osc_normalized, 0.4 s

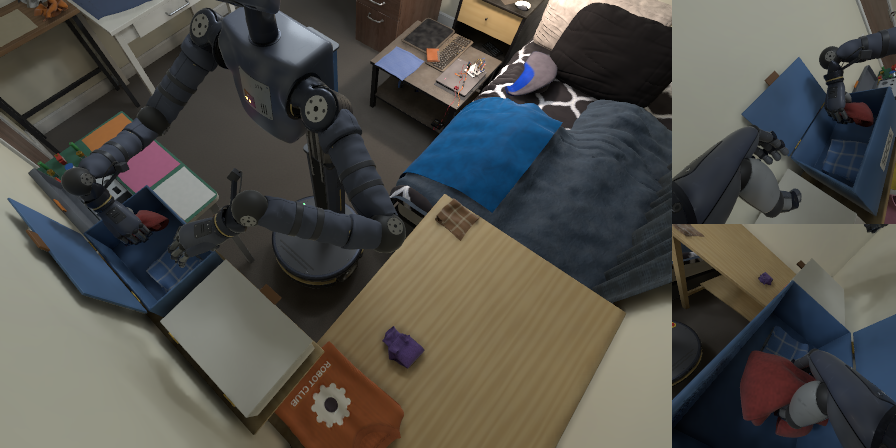R 591 -71 349, 1 -13 -99, -1 99 -13, 17, tips 15 32 125, 21 65 125, 4 64 125, -13 59 122, -28 61 110. L 511 218 539, 26 -17 -95, -79 53 -31, 50, tips 15 -14 124, 21 -79 126, 4 -79 125, -12 -80 122, -28 -82 109. Base. Camera 505 690 1310, -30 -32 -90, -68 73 -3

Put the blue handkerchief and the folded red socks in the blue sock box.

[0.002, -0.006, -0.203, -0.076, -0.001, -0.003, 0.69, 0.000, 0.000, 0.000, 0.000, 0.000, 0.000, 0.000, 0.000, 0.000, 0.000, 0.000, 0.000, 0.000, 0.000, 0.000, -0.008, 0.016, 0.000, -0.002, 0.002, 0.023, -0.04, 0.000, 0.000, 0.000, 0.000, 0.000, 0.000, 0.000, 0.000, 0.000, 0.000, 0.000, 0.000, 0.000, 0.000, 0.000, 0.000, 0.000, 0.000]
